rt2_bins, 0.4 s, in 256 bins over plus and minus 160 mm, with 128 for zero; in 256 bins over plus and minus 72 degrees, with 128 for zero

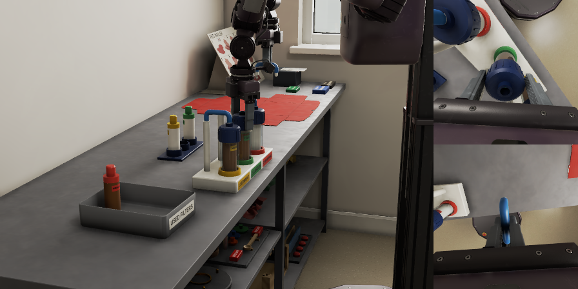R 339 -245 251, 1 0 -100, -31 -95 0, 11. L 410 75 150, 0 0 -100, -49 87 0, 65. Base. Camera 375 1831 582, 6 -96 -27, -100 -6 -1

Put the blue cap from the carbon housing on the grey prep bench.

0 128 128 128 128 128 128 255 128 128 128 128 128 128 143 128 128 128
